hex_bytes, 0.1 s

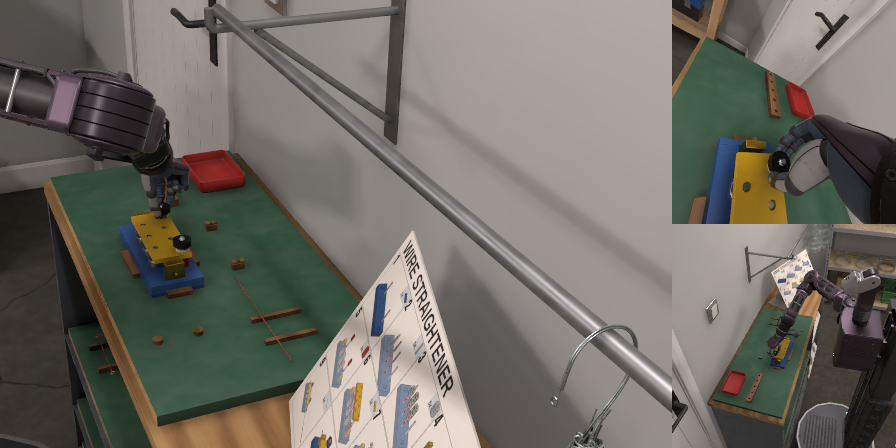R -269 756 1446, 0 100 0, 19 0 98, 22, tips 11 21 104, 20 55 105, 5 56 105, -9 34 54, -18 33 49. Base. Camera 841, 1 47 88, 100 -3 0

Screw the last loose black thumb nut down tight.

7FA8047F580080293FEC38057D381E8098158018058118088018007EF7FE8007F2800800800
